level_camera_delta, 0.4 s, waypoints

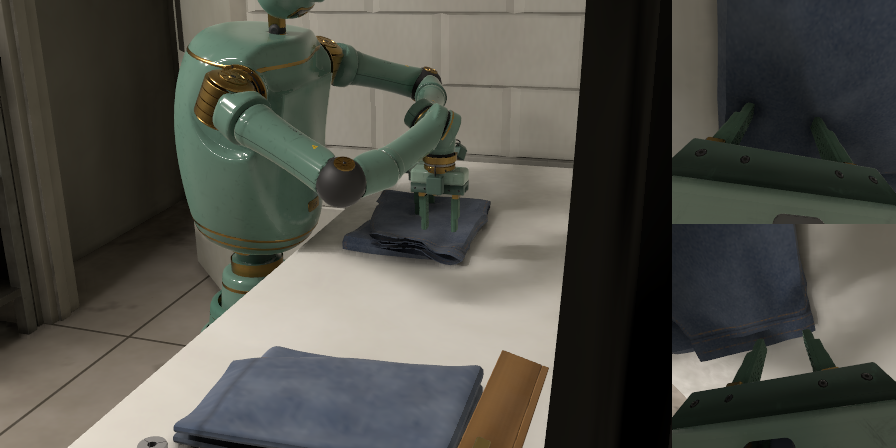R 193 621 1728, 0 100 -1, 93 0 -36, 51. L 189 666 2005, 1 100 0, -36 1 -93, 80. Base. Camera 700, -1 33 94, 100 4 0

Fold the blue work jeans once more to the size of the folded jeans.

R449487547500500500518 L500501500500500500501 B500500500
